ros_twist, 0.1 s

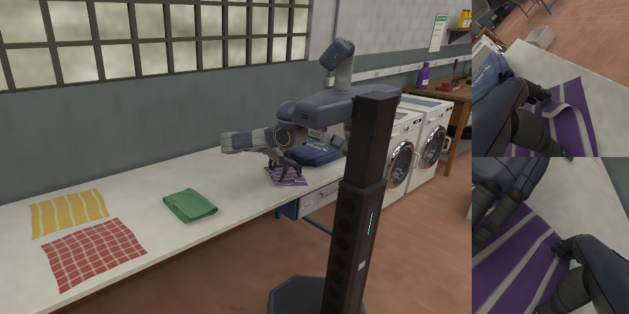R 490 -192 818, -1 -2 -100, 32 95 -2, 96, tips 15 -12 123, 21 106 124, 4 106 125, -13 106 122, -28 103 103. L 356 -126 823, -4 -11 -99, 32 94 -12, 96, tips 14 14 121, 21 -99 126, 4 -104 125, -13 -104 121, -28 -103 103. Base. Camera -674 1063 1611, 72 -57 -40, -62 -79 0

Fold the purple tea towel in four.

right_twist: {linear: {x: 0.000, y: 0.000, z: 0.000}, angular: {x: 0.00, y: 0.00, z: 0.00}}
right_gripper: {position: 0.096}
right_thumb: {thumb_x: 0.000, thumb_y: 0.000, thumb_z: 0.000}
right_index: {index_x: 0.000, index_y: 0.000, index_z: 0.000}
right_middle: {middle_x: 0.000, middle_y: 0.000, middle_z: 0.000}
right_ring: {ring_x: 0.000, ring_y: 0.000, ring_z: 0.000}
right_little: {little_x: 0.000, little_y: 0.000, little_z: 0.000}
left_twist: {linear: {x: 0.007, y: 0.005, z: 0.039}, angular: {x: -0.45, y: 0.16, z: 0.00}}
left_gripper: {position: 0.085}
left_thumb: {thumb_x: 0.004, thumb_y: -0.085, thumb_z: 0.020}
left_index: {index_x: -0.001, index_y: 0.032, index_z: 0.011}
left_middle: {middle_x: 0.000, middle_y: 0.005, middle_z: 0.010}
left_ring: {ring_x: 0.000, ring_y: 0.018, ring_z: 0.000}
left_little: {little_x: 0.000, little_y: 0.000, little_z: 0.000}
cmd_vel: {linear: {x: 0.000, y: 0.000}, angular: {z: 0.00}}
